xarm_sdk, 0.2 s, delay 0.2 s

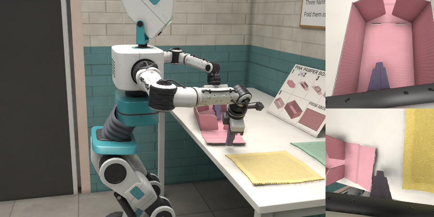R 357 -368 30, 10 48 -87, -19 -85 -49, 0. L 456 -3 19, 0 -43 -90, -100 1 -1, 0. Base. Camera -202 -1582 536, 22 94 -27, 97 -22 1
right.set_servo_cartesian([357.2, -368.2, 29.8, -150.6, 0.3, -12.4])
right.set_gripper_position(0)
left.set_servo_cartesian([455.7, -2.7, 18.8, -179.5, -25.5, -91.0])
left.set_gripper_position(0)
base.move(0.0, 0.0, 0.0)

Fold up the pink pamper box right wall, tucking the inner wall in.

right.set_servo_cartesian([359.9, -361.6, 19.5, -144.8, 0.0, -12.2])
left.set_servo_cartesian([455.5, -1.8, 11.8, -179.8, -25.0, -90.9])
left.set_gripper_position(7)
